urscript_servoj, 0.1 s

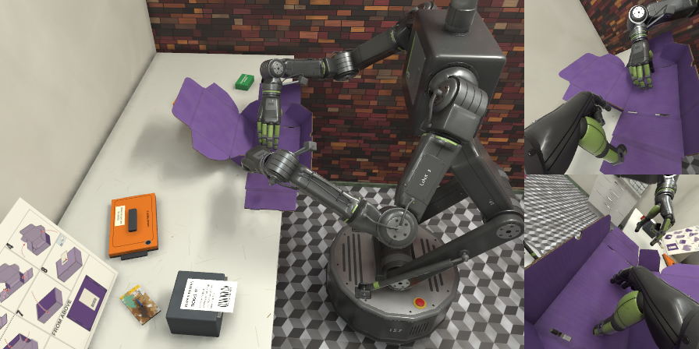R joints 44 20 -41 81 72 -83 -54, 488 -51 816, 1 1 -100, -3 100 1, 89, tips 16 -4 125, 21 96 126, 4 103 125, -12 99 122, -28 99 105. L joints 26 40 -17 99 79 -68 -26, 500 195 881, 6 -31 -95, -64 72 -28, 49, tips 15 -5 122, 15 -92 125, 6 -44 74, -10 -40 66, -22 -39 60. Torso joints 394. Base. Camera 379 1098 1711, 10 -73 -68, -99 -11 -2
servoj([0.7748, 0.3408, -0.7113, 1.4199, 1.2552, -1.4491, -0.9447]) # right
rq_move(20) # right
set_thumb([0.016, -0.004, 0.125]) # right
set_index([0.021, 0.096, 0.126]) # right
set_middle([0.004, 0.103, 0.125]) # right
set_ring([-0.012, 0.099, 0.122]) # right
set_little([-0.028, 0.099, 0.105]) # right
servoj([0.4598, 0.7029, -0.2902, 1.7330, 1.3767, -1.1795, -0.4615]) # left
rq_move(126) # left
set_thumb([0.015, -0.005, 0.122]) # left
set_index([0.015, -0.092, 0.125]) # left
set_middle([0.006, -0.044, 0.074]) # left
set_ring([-0.010, -0.040, 0.066]) # left
set_little([-0.022, -0.039, 0.060]) # left
set_torso([0.394])
set_base([0.000, 0.000, 0.0000])

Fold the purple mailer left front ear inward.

servoj([0.7629, 0.3396, -0.7193, 1.4013, 1.2466, -1.4402, -0.9605]) # right
rq_move(59) # right
set_thumb([0.016, 0.010, 0.127]) # right
set_index([0.021, 0.091, 0.127]) # right
set_middle([0.004, 0.098, 0.126]) # right
set_little([-0.027, 0.099, 0.105]) # right
servoj([0.1859, 0.7972, -0.1651, 1.9839, 1.3821, -1.0309, -0.5380]) # left
rq_move(118) # left
set_thumb([0.017, -0.001, 0.124]) # left
set_index([0.016, -0.094, 0.126]) # left
set_middle([0.006, -0.043, 0.075]) # left
set_base([0.000, 0.000, -0.0001])
